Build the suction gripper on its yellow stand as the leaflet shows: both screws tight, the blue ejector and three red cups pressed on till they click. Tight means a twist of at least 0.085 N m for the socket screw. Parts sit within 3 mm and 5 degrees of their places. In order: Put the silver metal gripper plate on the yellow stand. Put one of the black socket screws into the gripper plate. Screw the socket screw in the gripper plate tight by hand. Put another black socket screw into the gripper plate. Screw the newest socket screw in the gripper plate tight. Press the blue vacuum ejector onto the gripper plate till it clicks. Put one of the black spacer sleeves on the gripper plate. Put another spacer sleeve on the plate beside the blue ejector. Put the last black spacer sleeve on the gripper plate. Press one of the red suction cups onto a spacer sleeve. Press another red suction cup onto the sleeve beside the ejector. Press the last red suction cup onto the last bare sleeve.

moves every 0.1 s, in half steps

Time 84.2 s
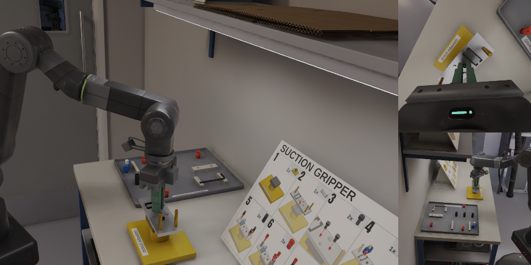C523 R481638456500600501543500590008e398548480

R501500498498612499500
R501500498500612500500
R501500498500610500500
R501500498498610499500
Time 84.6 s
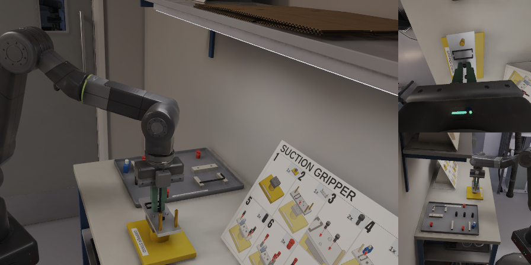C523 R481638456499600501596500528008e398548480

R501500498498610499500
R499498497498610499500
R499498497498612499500
R499498497498612499500
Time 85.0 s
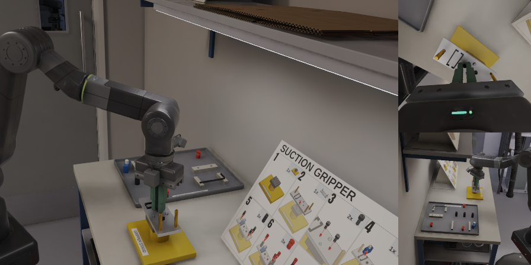C523 R481638456500600501585501447008e398548480

R499498497498610499500
R499496497500610500500
R498496499500610500500
R498496499498586499500
